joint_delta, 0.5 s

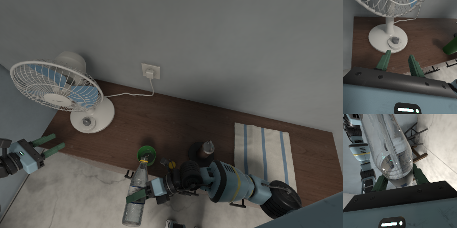R joints 88 -15 -84 84 -78 42 -130, 234 330 118, -52 78 -35, 9 -36 -93, 60. L joints 118 113 -106 80 -24 55 91, 354 689 119, 79 -34 -51, -41 -91 -2, 48. Torso joints 385. Camera 270 248 745, 44 5 -89, 22 -97 6

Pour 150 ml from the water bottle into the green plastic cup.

R500500500501500500500490 L500500500501500500500500
